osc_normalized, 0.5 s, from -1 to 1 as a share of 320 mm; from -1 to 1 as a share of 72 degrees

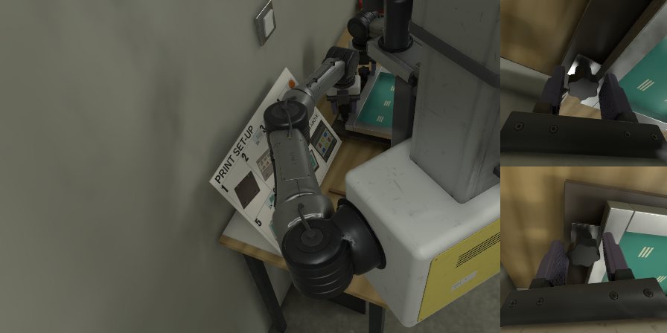R 670 -310 81, 0 0 -100, -59 -81 0, 46. L 566 -164 81, 0 0 -100, -59 -81 0, 46. Base. Camera -281 374 1041, 64 -15 -75, -44 -87 -20

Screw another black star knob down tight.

[0.000, 0.000, 0.000, 0.000, 0.000, 0.834, 0.02, 0.001, -0.001, 0.001, 0.000, 0.000, 0.830, 0.02, 0.000, 0.000, 0.000]
